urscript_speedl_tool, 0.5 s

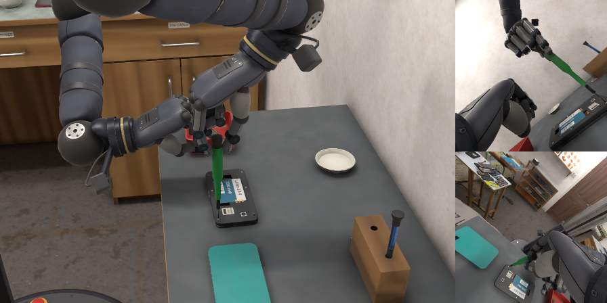R -15 466 711, -2 100 0, -97 -2 -24, 1, tips 16 37 124, 16 62 125, 7 45 63, -10 43 56, -22 42 51. L -18 528 823, 85 49 20, -51 86 5, 0, tips 21 -44 81, 17 -48 124, 6 -44 74, -10 -40 66, -23 -38 60. Base. Camera 1489, 0 56 83, 100 1 0

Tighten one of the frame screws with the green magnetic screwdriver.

speedl(in_tool([0.003, -0.002, 0.002, 0.01, -0.01, 0.61]), a=5) # right
rq_move(255) # right
set_thumb([0.000, 0.000, 0.000]) # right
set_index([0.000, 0.000, 0.000]) # right
set_middle([0.000, 0.000, 0.000]) # right
set_ring([0.000, 0.000, 0.000]) # right
set_little([0.000, 0.000, 0.000]) # right
speedl(in_tool([0.000, 0.000, 0.000, 0.00, 0.00, 0.00]), a=5) # left
rq_move(255) # left
set_thumb([0.000, 0.000, 0.000]) # left
set_index([0.000, 0.000, 0.000]) # left
set_middle([0.000, 0.000, 0.000]) # left
set_ring([0.000, 0.000, 0.000]) # left
set_little([0.000, 0.000, 0.000]) # left
set_base([0.000, 0.000, 0.000])
